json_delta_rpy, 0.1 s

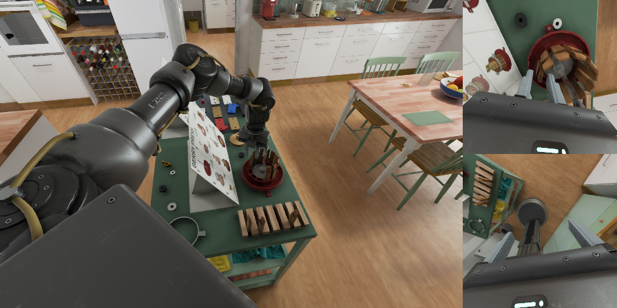R 322 -216 494, 0 0 -100, 0 -100 0, 110. L 618 339 132, 0 0 -100, 32 -95 0, 28. Base. Head 38 46. Camera 114 50 735, 54 43 -72, 62 -78 0

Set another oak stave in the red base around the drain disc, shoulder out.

{"left": {"position": {"x": 0.1, "y": 0.0, "z": 9.0}}}
